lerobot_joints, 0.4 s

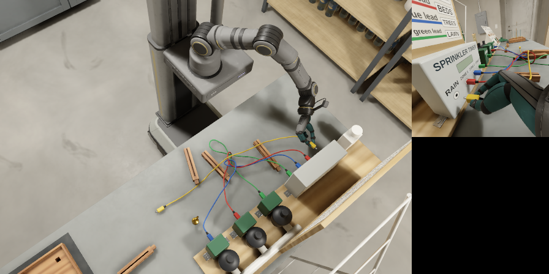R joints -23 55 10 90 88 -67 29, 595 115 63, 84 -4 -55, -4 -100 0, 4, tips 13 26 104, 14 47 106, 6 38 53. Torso joints 564. Base. Camera 763 -630 1350, -31 30 -90, 63 77 4
{"j1.pos": -23.2, "j2.pos": 55.1, "j3.pos": 10.1, "j4.pos": 90.3, "j5.pos": 88.0, "j6.pos": -66.6, "j7.pos": 28.9, "grip.pos": 5, "thumb_x.pos": 13.1, "thumb_y.pos": 25.8, "thumb_z.pos": 104.0, "index_x.pos": 13.5, "index_y.pos": 46.9, "index_z.pos": 106.1, "middle_x.pos": 5.7, "middle_y.pos": 38.1, "middle_z.pos": 53.1, "t1.pos": 564.5, "forward.pos": 0.0, "left.pos": 0.0, "turn_left.pos": 0.0}

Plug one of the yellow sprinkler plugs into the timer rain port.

{"j1.pos": -22.2, "j2.pos": 57.7, "j3.pos": 10.2, "j4.pos": 84.6, "j5.pos": 89.8, "j6.pos": -66.7, "j7.pos": 25.2, "grip.pos": 0, "thumb_x.pos": 15.4, "thumb_y.pos": 39.7, "thumb_z.pos": 99.3, "index_x.pos": 15.8, "index_y.pos": 31.8, "index_z.pos": 100.2, "middle_x.pos": 5.7, "middle_y.pos": 38.1, "middle_z.pos": 53.0, "t1.pos": 564.5, "forward.pos": 0.0, "left.pos": 0.1, "turn_left.pos": 0.0}
